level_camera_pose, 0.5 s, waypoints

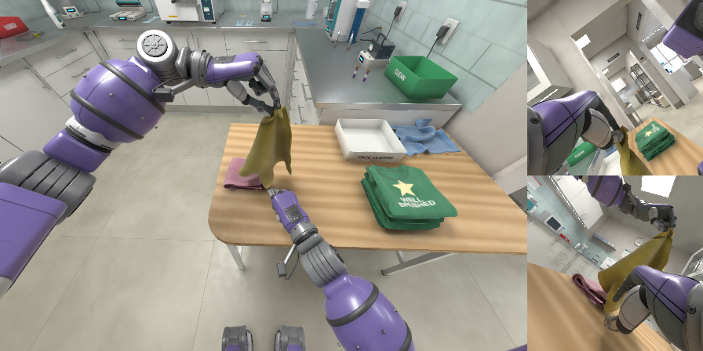R 28 465 270, -24 72 65, -33 -69 64, 17, tips 15 24 124, 15 69 125, 7 43 75, -10 40 66. L 17 201 344, 67 74 -6, -74 67 7, 0, tips 18 -41 123, 16 -57 125, 6 -45 63, -11 -43 56. Base. Head 0 52. Camera 1309, 0 78 62, 100 0 0
R507616318476572565467431564017t500500500i500500500m500500500r500500500 L504550336567574494426567507000t500500500i500500500m500500500r500500500 B500500500 E500500

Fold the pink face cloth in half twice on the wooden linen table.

L504551336567574494426567507000t500485494i503518493m500501500
